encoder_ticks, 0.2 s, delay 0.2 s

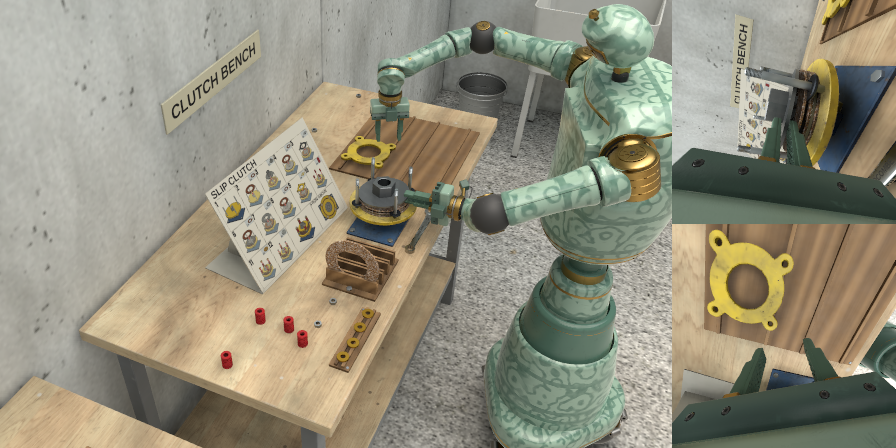R joints 98 37 -110 67 -106 90 -98, 571 -306 126, -1 1 -100, -99 -15 1, 53. L joints 77 8 -128 96 1 -99 -114, 510 -37 100, 94 -35 -4, -4 1 -100, 10. Torso joints 405. Base. Camera 592 1529 1273, 6 -77 -63, -100 -7 -1
3163,2475,794,2806,845,3067,933,53,2921,2141,597,3143,2062,925,748,10,405,0,0,2048

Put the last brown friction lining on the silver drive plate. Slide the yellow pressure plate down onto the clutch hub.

3098,2479,809,2718,849,3023,1064,53,2909,2192,593,3255,2066,834,749,10,405,0,0,2048
